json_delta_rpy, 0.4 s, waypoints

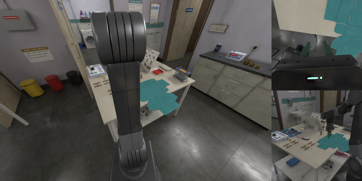R 467 1 232, 0 0 -100, 64 -77 0, 40. Base. Head -4 40. Camera -85 -5 674, 76 -5 -64, -7 -100 0

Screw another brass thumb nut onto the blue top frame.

{"arm": {"position": {"x": 0.2, "y": 0.0, "z": 0.0}}, "base": {"forward": -16.9, "left": 111.1, "turn_left": -4.6}, "head": {"pan": 0.1, "tilt": 0.0}}
